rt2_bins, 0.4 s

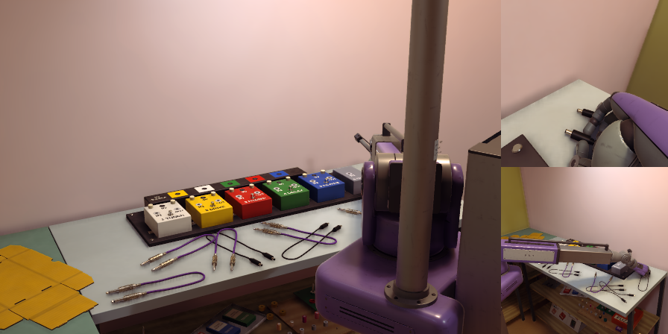R 569 -750 -4, 52 -2 -85, -6 -100 -1, 0, tips 19 35 104, 19 58 104, 7 36 87, -9 32 79, -18 32 71. Base. Camera -486 1102 797, 61 -72 -34, -77 -64 -2

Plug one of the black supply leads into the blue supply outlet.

0 128 128 128 128 128 128 254 128 129 126 129 126 127 128 127 125 128 127 125 128 127 125 128 128 128
